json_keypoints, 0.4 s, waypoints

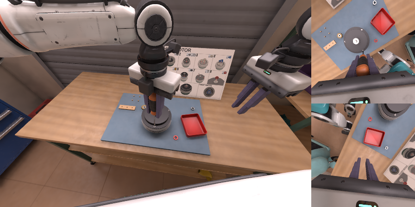R 342 -353 210, 0 1 -100, 100 7 0, 20. L 370 -38 208, 0 0 -100, -65 -76 0, 29. Base. Head -8 49. Camera 147 -11 511, 65 -9 -75, -14 -99 0
{"right": {"points": [341.9, -353.6, 329.8, 321.8, -354.5, 209.8, 361.8, -351.5, 209.8]}, "left": {"points": [370.2, -37.9, 327.8, 354.4, -56.4, 207.8, 385.9, -19.5, 207.8]}, "base": [0.0, 0.0, 0.000], "head": [-0.143, 0.855]}

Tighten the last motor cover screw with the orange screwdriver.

{"right": {"points": [341.8, -353.8, 329.9, 321.7, -354.7, 209.9, 361.7, -351.7, 209.9]}, "left": {"points": [369.5, -39.1, 328.3, 372.1, -49.5, 208.3, 367.4, -30.0, 208.2]}, "base": [-0.1, 0.0, 0.000]}
